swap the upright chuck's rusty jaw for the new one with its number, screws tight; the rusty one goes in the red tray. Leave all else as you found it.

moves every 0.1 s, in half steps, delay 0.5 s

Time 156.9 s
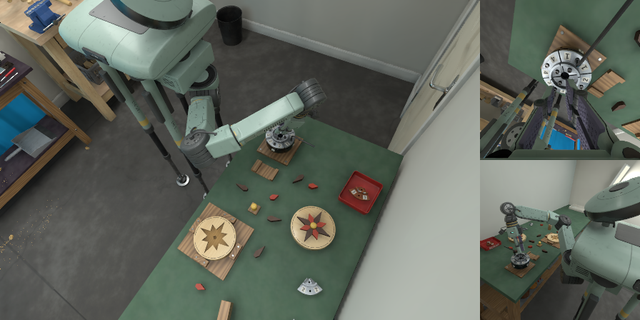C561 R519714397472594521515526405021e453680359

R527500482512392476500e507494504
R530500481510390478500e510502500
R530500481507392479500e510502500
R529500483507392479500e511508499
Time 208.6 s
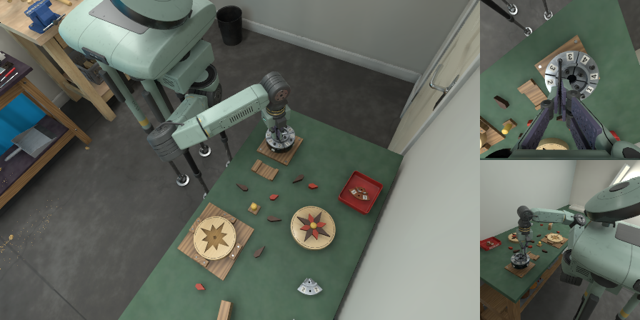C561 R509718393501600500598499520004e425674363

R472500538502610500500e483496510
R481500543504608501500e494492507
R488500547504612501500e513496499
R498500549502610500500e525498492
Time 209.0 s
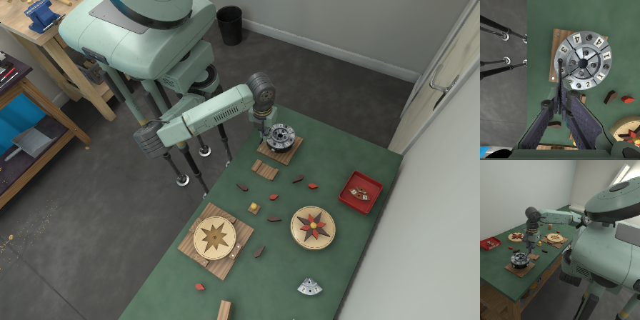C561 R499719395501600499579499439004e415674366

R509500548502608500500e535494490
R516502545502608499500e542492490
R525502541502610499500e546488491
R534500535502612499500e552486490
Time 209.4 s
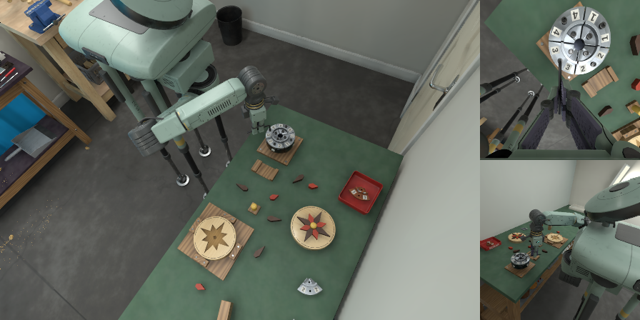C561 R494719404500600499511499401004e413673367

R540500529504612499500e560492490
R545500519502614499500e571514479
R549500510500616498500e574524477
R549502502500614498500e560516484
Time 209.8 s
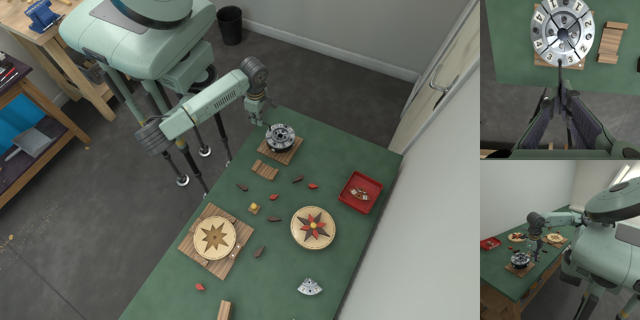C561 R497719413500600499438499422004e421670366

R541500494501598496500e529494501
R532500489501578496500e505476514
R516496494500542498500
R504492499500510498500
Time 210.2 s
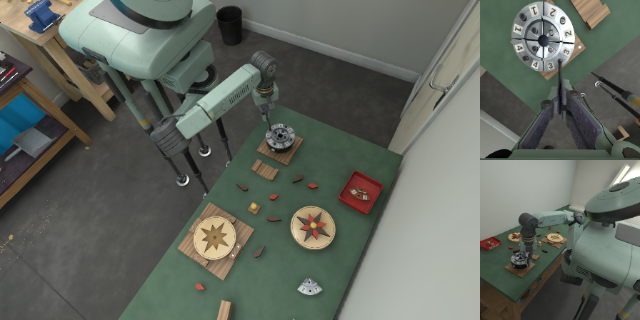C561 R506719418499600500400499493004e436671363

R488492505500472498500
R475494510500438500500
R461498509500406502500
R452498500500390502500
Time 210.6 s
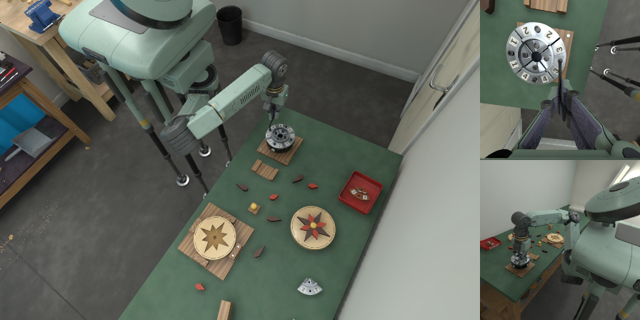C561 R513718416500600500411500546004e440668364

R449500491500380500500e487564476
R451502482498380500500e475554484
R457500473498384501500e472548487
R467500467498388501500e481556485
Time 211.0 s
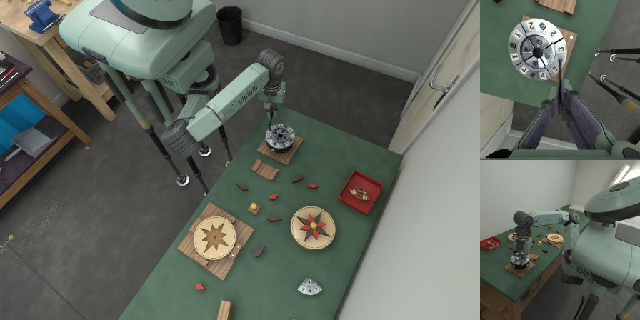C561 R508717418501600500400501510004e440674360

R475500461500390502500e482548491
R484500457498392501500e475536494
R491500454498390500500e469522500
R500500452498388500500e461500507
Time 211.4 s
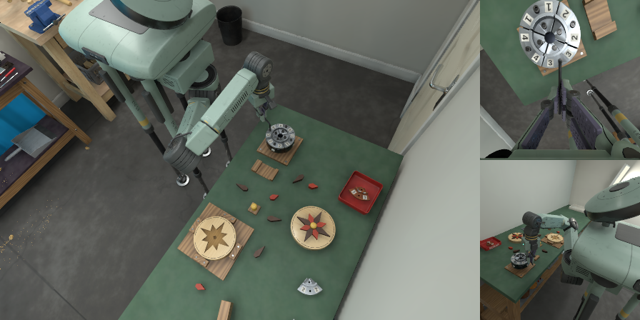C561 R498717414501600500427501432004e436688356

R510500453498388500500e453472515
R519500457498390500500e453450521
R526500461498390500500e463438526
R535498466498386500500e485446519
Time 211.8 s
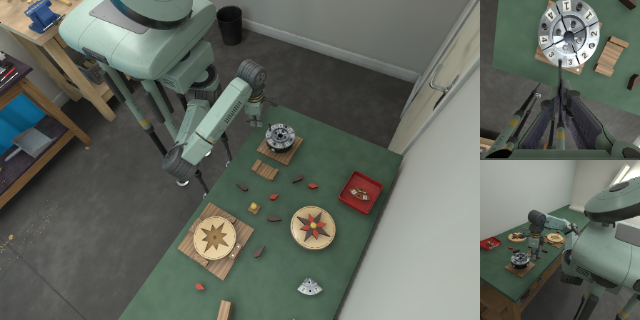C561 R494717406501600500496500400004e431696355

R542498473499384498500e510462511
R548500483500380498500e528474503
R551500494500378498500e545488495
R550500504499380498500e553490495
